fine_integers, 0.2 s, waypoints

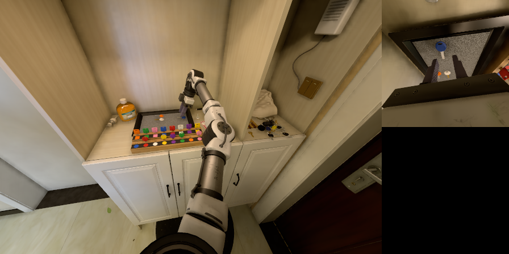R 916 -103 52, 6 36 -93, -100 -3 -7, 34. Base. Head -12 38. Camera 254 -18 458, 77 -17 -61, -21 -98 0
91592,-10251,5248,-20384,19423,3060,3446,0,0,0,-2116,6621

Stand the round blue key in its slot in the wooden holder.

92381,-11045,4944,-19382,20144,4043,3446,8,-8,0,-2128,6619
